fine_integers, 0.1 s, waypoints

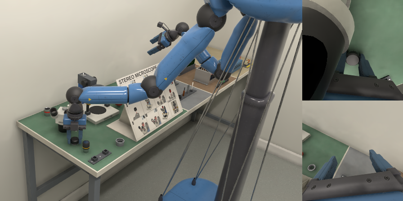R 578 -125 279, 75 14 -64, 47 -80 38, 94. L 449 569 16, 0 0 -100, -70 -71 0, 37. Base. Camera -456 1371 857, 49 -74 -46, -80 -59 11
57795,-12451,27909,25628,9366,12563,9400,44879,56912,1641,29035,-11953,21,3672,0,0,0

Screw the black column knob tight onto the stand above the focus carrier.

57741,-12482,27853,25628,9366,12563,9400,44879,56912,2641,29077,-12114,-4,49,47,-65,-3
